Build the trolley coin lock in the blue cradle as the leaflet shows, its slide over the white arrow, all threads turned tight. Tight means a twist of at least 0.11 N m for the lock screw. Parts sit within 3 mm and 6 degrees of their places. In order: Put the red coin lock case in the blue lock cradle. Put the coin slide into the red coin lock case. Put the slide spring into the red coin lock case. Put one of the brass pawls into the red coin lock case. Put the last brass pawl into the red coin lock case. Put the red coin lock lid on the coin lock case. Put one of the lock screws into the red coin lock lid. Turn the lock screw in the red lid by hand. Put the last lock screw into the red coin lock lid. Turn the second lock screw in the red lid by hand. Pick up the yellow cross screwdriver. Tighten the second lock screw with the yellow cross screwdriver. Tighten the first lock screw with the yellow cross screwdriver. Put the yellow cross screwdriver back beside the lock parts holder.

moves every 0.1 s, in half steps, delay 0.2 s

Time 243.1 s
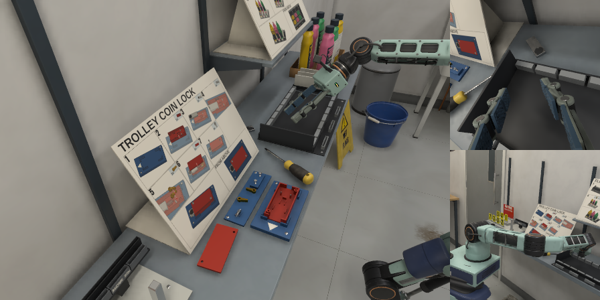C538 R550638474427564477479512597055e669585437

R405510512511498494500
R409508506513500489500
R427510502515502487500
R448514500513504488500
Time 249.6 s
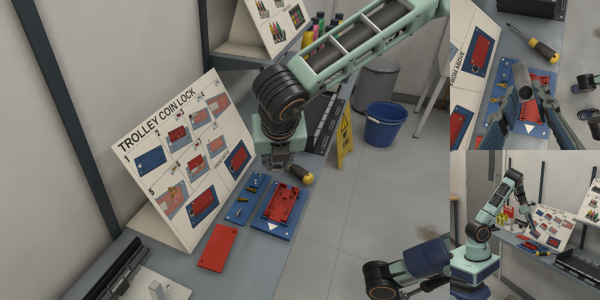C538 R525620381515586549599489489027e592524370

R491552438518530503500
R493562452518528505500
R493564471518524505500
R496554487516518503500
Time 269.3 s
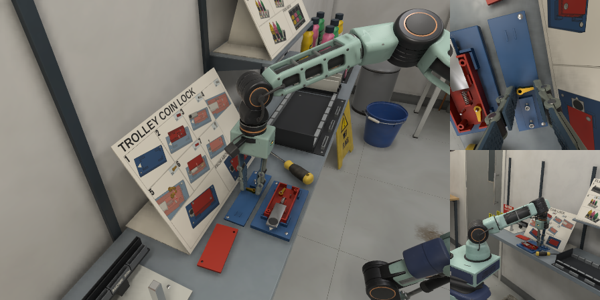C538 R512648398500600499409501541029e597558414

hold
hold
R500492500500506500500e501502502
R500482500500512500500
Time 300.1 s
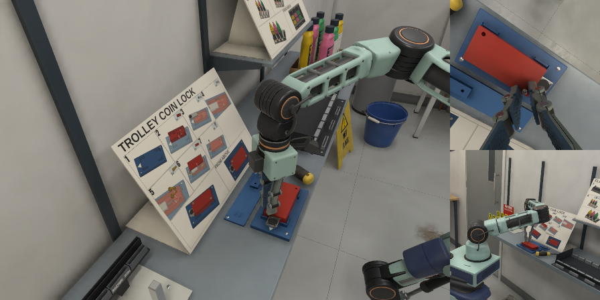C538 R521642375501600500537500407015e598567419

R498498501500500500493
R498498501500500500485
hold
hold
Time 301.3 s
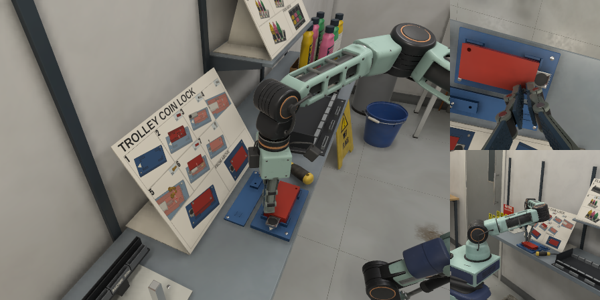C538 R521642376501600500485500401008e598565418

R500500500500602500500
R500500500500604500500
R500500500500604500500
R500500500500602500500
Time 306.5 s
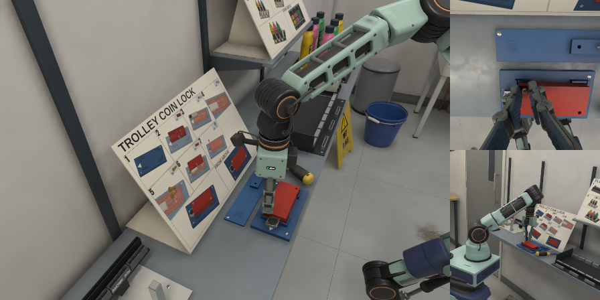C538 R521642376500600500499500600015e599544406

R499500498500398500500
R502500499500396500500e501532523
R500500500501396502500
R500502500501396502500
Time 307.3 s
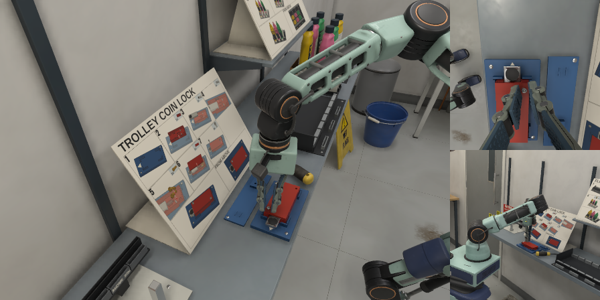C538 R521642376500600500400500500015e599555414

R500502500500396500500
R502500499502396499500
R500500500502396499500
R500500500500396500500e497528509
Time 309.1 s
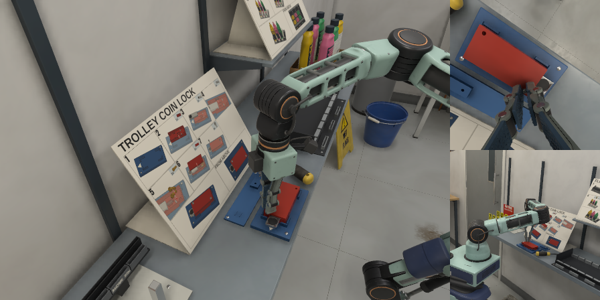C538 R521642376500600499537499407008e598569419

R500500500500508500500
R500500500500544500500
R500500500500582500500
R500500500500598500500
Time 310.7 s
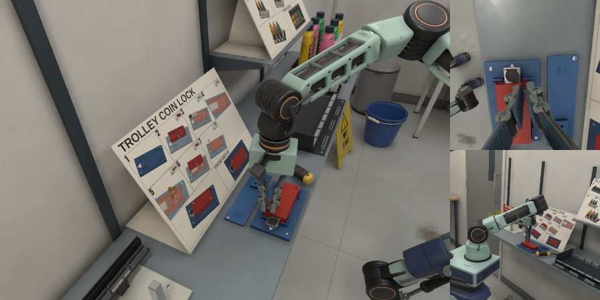C538 R521642375500600500410500543008e599551412

R501500502500604500500
R500500500500604500500
R500500500499602498500
R500500500499604498500e498476480
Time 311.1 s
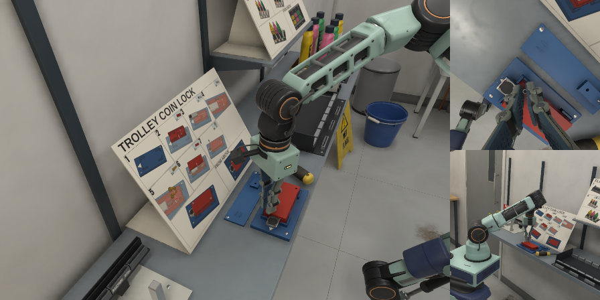C538 R521642375500600500466500594008e599545408

R500500500500604500500
R500500500500602500500
R500500500500604500500
R500500500500604500500
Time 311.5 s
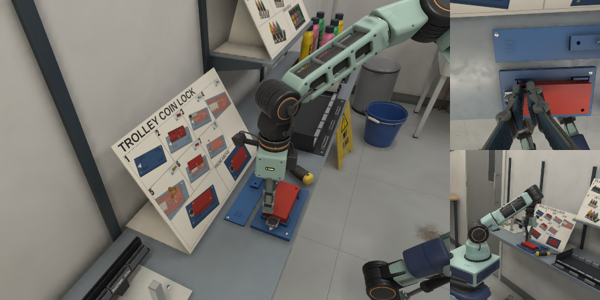C538 R521642375500600500543500590008e599539403

R500500500500604500500
R500500500500604500500e498480473
R500500500500602500500
R500500500500602500500
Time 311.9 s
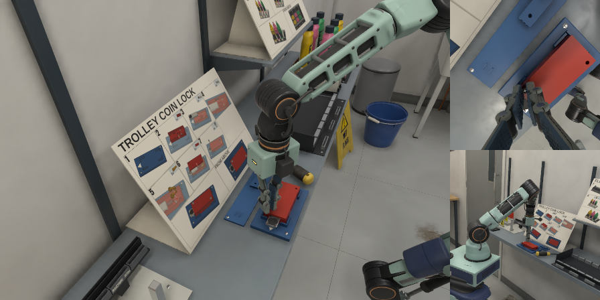C538 R521642375500600500595500533008e598534396

R500500500500604500500
R500500500500604500500
R500500500500604500500
R500500500500602500500
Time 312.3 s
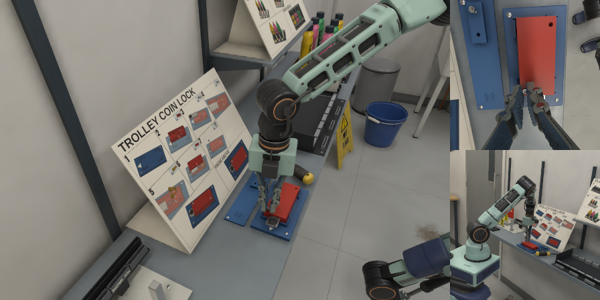C538 R521642375501600500590499456008e597530389

R500500500501594502500
R500500500501560502500
R501500502500522500500
hold
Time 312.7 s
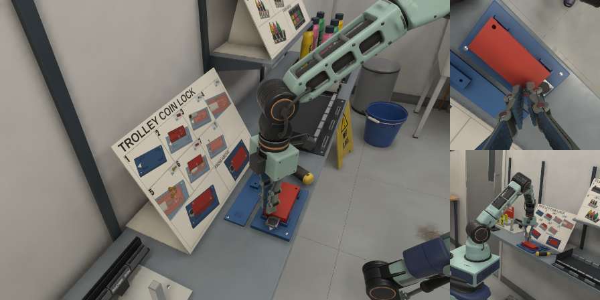C538 R522642375500600500539500408008e596527383

hold
R500500500501500502510
R500500500500500500507
hold
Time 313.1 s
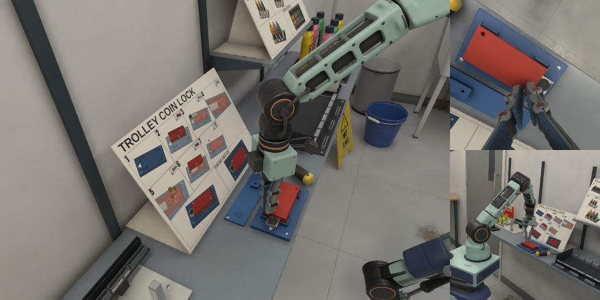C538 R522642375501600500535500406008e596526383

hold
R500500500501476502500e505504515
R500500500500434500500
R501500502500406500500
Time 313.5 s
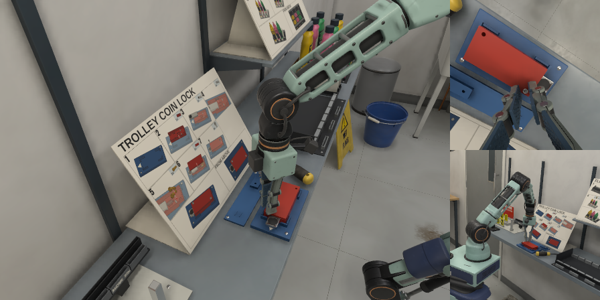C538 R522642376501600500537500407015e597527384

R500500500500398500500
R502498499500396500500
R500498500500396500500
R500500500500398500500
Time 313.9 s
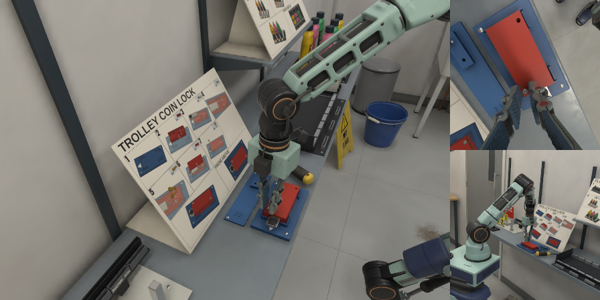C538 R522642375501600500588499453015e598530391

R497502499500398500500
R500502500502396499500e502526533
R500500500500398500500
R500500500500398500500
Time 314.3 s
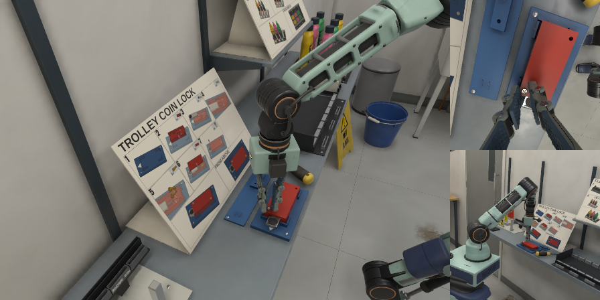C538 R521642375501600500596499529015e598535398

R500502500500396500500
R499502498500396500500
R500500500500398500500
R500500500500396500500
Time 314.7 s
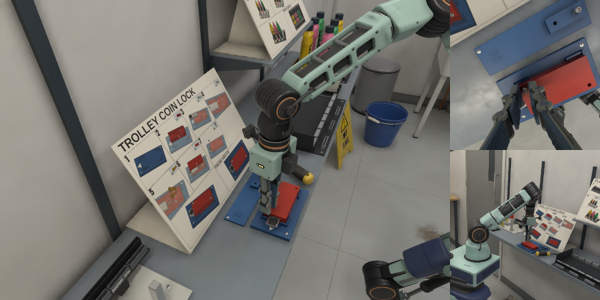C538 R522642375501600500547500588015e599541404

R500500500500396500500e503532528
R500500500500398500500
R500502500500398500500
R500502500501396502500
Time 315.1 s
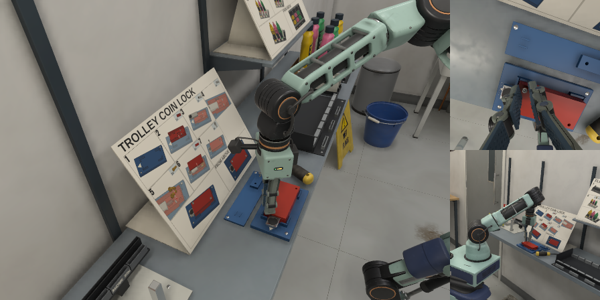C538 R521642375500600500470500596015e599547409

R500500500500398500500
R500500500500398500500e499532517
R500502500500396500500
R501502502500396500500
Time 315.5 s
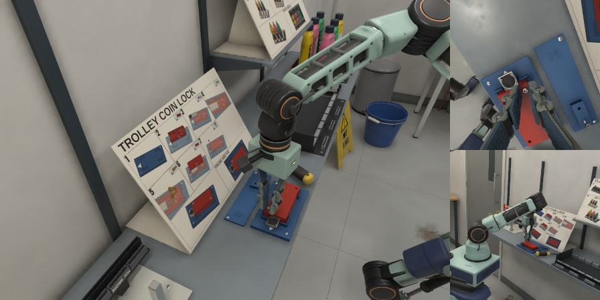C538 R521642375500600500412500547015e599553413

R498500501500396500500
R500500500502398499500
R500502500503396501500e497528511
R499502498500396500500
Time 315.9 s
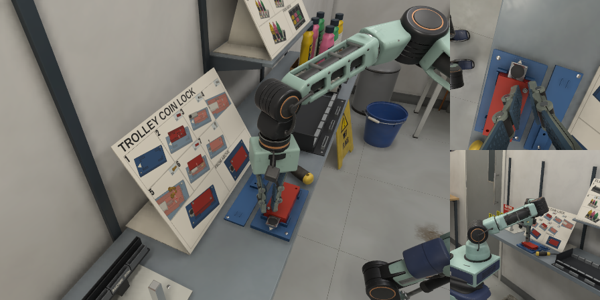C538 R521642376500600499405500470015e599558416

R500500500500398500500
R500502500500398500500
R500502500500396500500e496526508
R498502501500396500500
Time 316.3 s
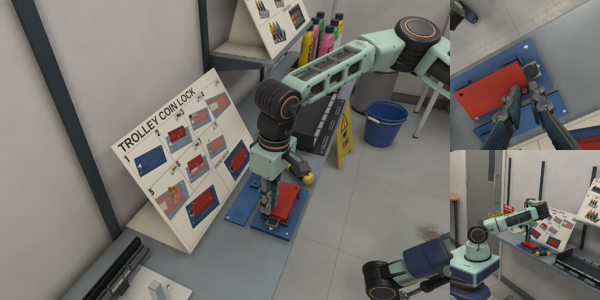C538 R521642376500600500453499412015e599564418

R500504500500398500500
R500504500502422499500
R500504500500460500500
R498504501500490500500
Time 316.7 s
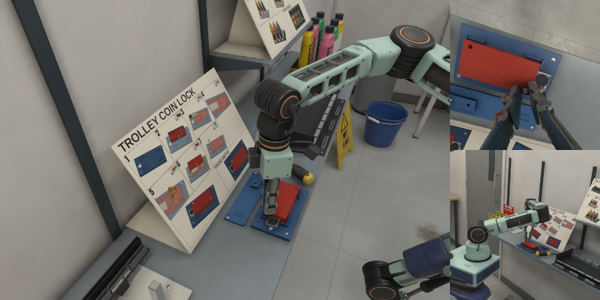C538 R521642376500600499528499404015e598568419

hold
hold
hold
R497502499500502500493
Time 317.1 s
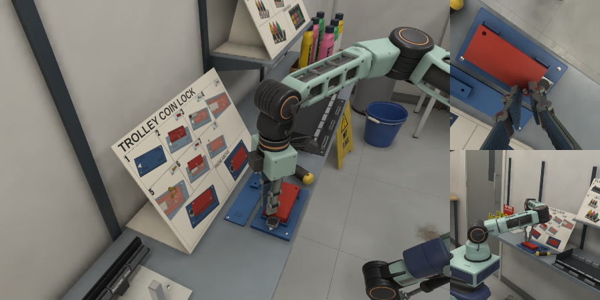C538 R521642376500600500537500407015e598568419

R497502499500502500493
R500502500500500500488
hold
hold
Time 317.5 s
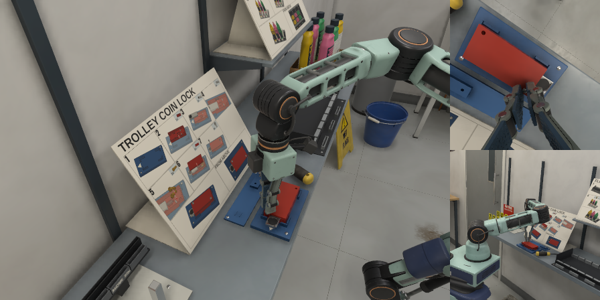C538 R521642376501600500537500407008e598568419

hold
R500500500500508500500
R500500500500544500500e503500501
R500500500500584500500
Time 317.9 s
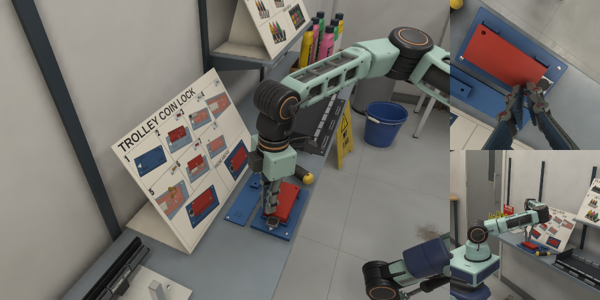C538 R521642376501600500535500406008e598568419

R500500500500602500500
R500500500500604500500
R500500500498602501500e503482497
R500500500498602501500
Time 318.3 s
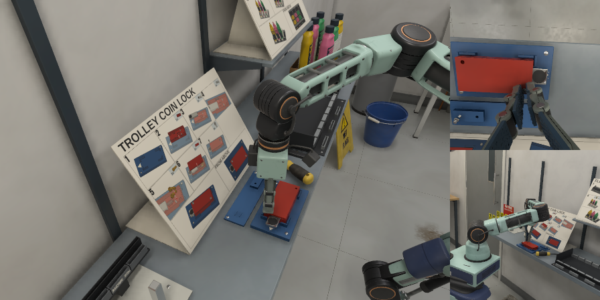C538 R521642376500600500466500406008e598564418

R500502500500604500500
R502502499500604500500e502482493
R500502500500602500500
R500502500500602500500
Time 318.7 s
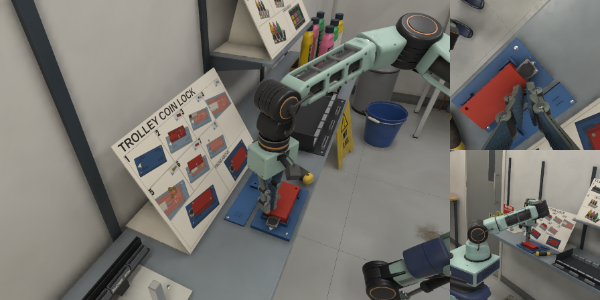C538 R521642376500600500409500458008e599560416

R500502500500604500500
R500502500500602500500
R500502500501602502500e503476489
R500502500501604502500
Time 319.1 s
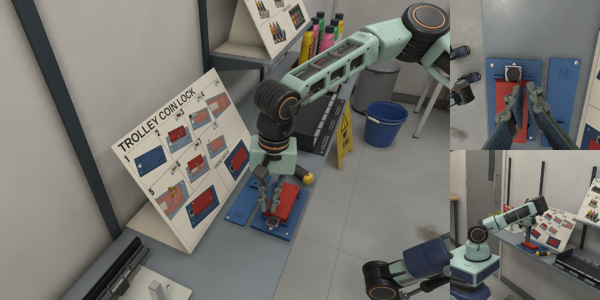C538 R521642376501600500406501533008e599554413

R500502500501604502500
R500502500500604500500
R500502500500604500500
R500502500501604502500e500474481
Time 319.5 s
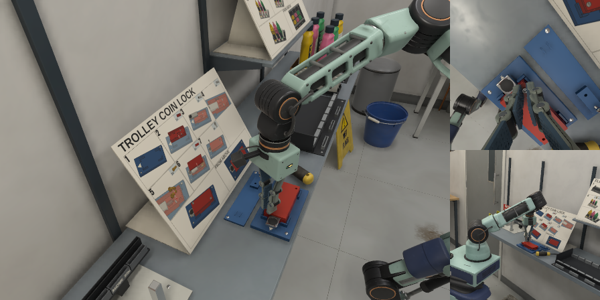C538 R521642376501600500457500591008e599548410

R500502500501604502500
R500502500500602500500
R500502500500606500500
R500502500500604500500
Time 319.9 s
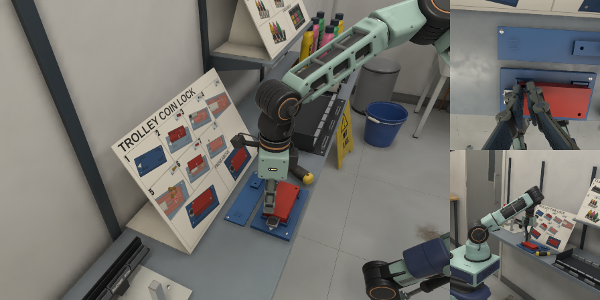C538 R521642375500600500534500594008e599542405

R500502500500602500500
R500502500500604500500e498478475
R501502502500604500500
R501502502500604500500
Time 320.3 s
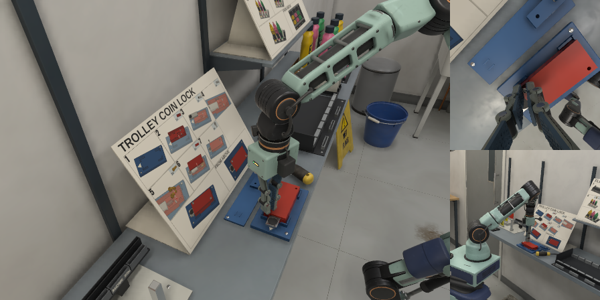C538 R521642375501600500591500542008e598536399

R501502502500604500500
R501502502500602500500
R501502502500604500500
R501502502500602500500
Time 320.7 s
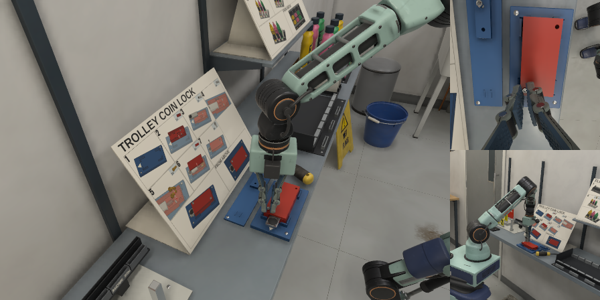C538 R521642375501600500594499465008e597531392

R501502502500602500500e498484473
R501502502500598500500
R501502502500562500500
R503502501500522500500
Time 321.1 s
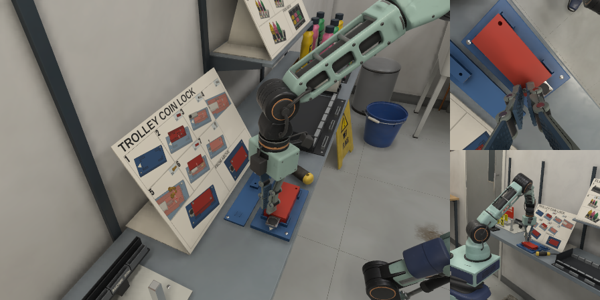C538 R521642375500600499544499410008e596528385

hold
hold
R501502502500500500510
R501502502500498500507
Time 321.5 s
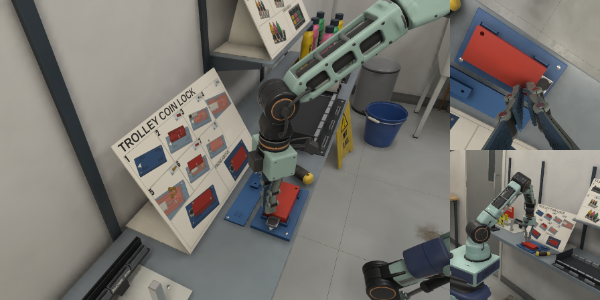C538 R521642375500600499535499406008e596527385

R500502500500498500500
hold
R501502497500476500500
R501502497500436500500
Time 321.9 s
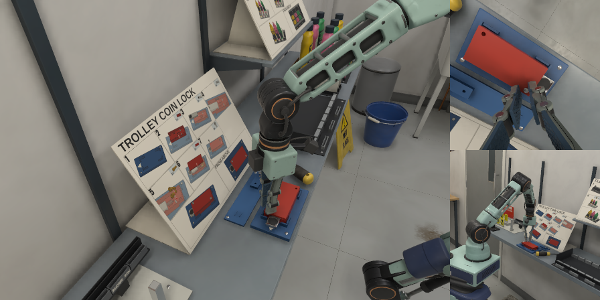C538 R521642376500600500534500406015e597527385

R500502500500410500500
R500500500502404499500
R500500500502402499500e505520534
R499500498500402500500
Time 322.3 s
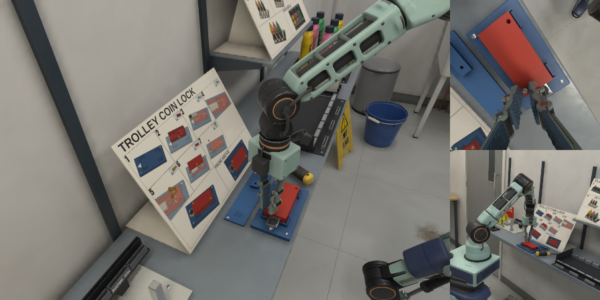C538 R522642376501600500581499441015e597529389

R498500501500402500500
R498500501500404500500
R500500500500404500500
R500502500500404500500
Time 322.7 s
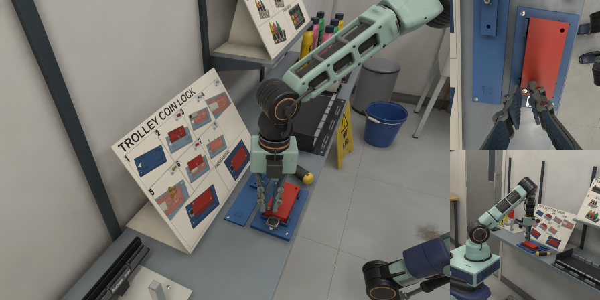C538 R521642376501600500599499511015e598534396

R500502500500404500500
R500502500500404500500
R500502500500404500500e503528528
R500502500500402500500
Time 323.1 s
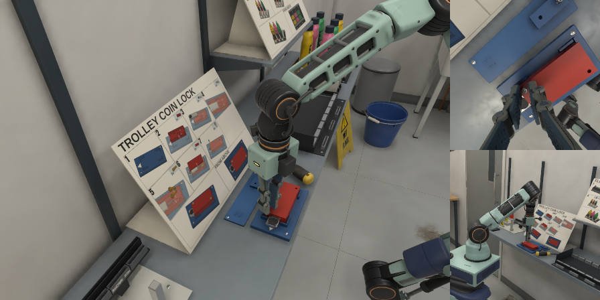C538 R521642375501600500566500575015e598539402

R498502501501404502500
R498502501501404502500
R500504500500404500500
R502504499500404500500e499532523
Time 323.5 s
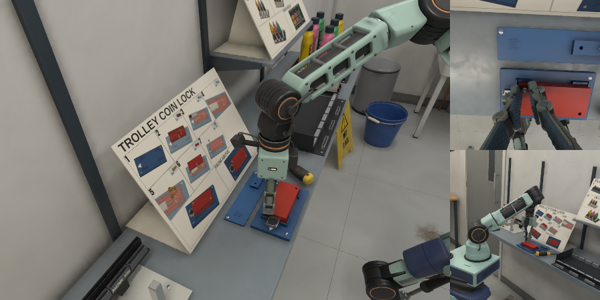C538 R521642376500600500497500600015e599544407

R501504502502426499500
R501504502502466499500
R500504500500492500500
hold
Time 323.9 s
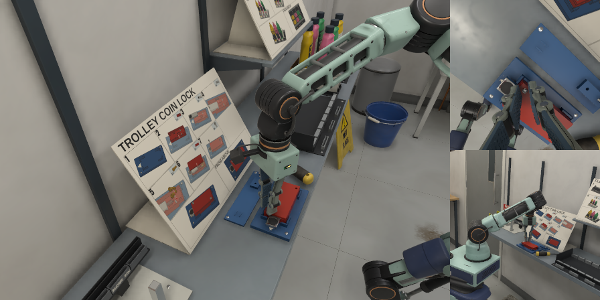C538 R521642375500600500448500585015e599549410

hold
hold
R503504501500502500485
hold
hold
